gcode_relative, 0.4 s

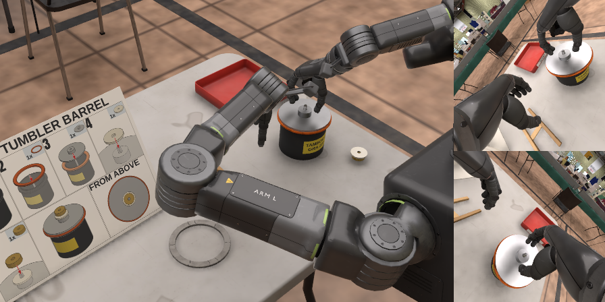R 545 -138 141, 0 4 -100, 99 17 1, 51, tips 15 14 125, 24 80 126, 7 80 125, -10 40 65, -22 39 58. L 538 33 148, 1 -1 -100, -87 50 -2, 60, tips 15 -9 125, 21 -84 125, 4 -84 125, -13 -85 122, -27 -87 109. Base. Camera -256 828 1062, 56 -50 -66, -66 -75 1

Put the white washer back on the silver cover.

T1 G91 G1 X-45.3 Y-27.0 Z16.2 A-0.2 B-0.3 C0.0 S52.0
T1 M100 (ring) 0.0 0.0 1.5
T2 G91 G1 X0.1 Y0.4 Z-0.1 A0.0 B0.0 C0.0 S60.2
